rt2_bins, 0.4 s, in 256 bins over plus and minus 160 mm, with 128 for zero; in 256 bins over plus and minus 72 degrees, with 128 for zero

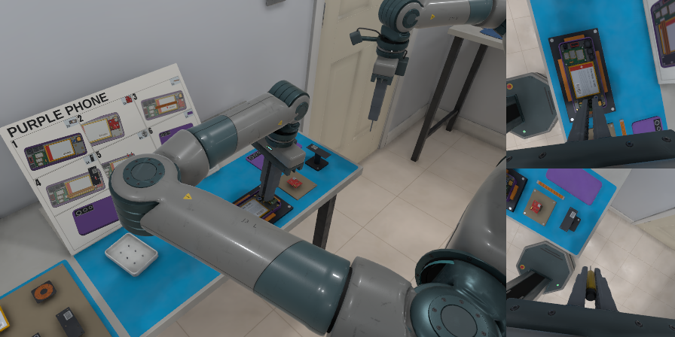R 461 -287 1000, 0 0 -100, 36 -93 0, 14. L 527 48 890, 9 9 -99, 99 -11 8, 8. Base. Camera 83 537 1545, 53 -53 -66, -70 -71 0

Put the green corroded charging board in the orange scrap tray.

0 128 128 128 128 128 128 255 154 99 153 128 128 128 242 128 128 128
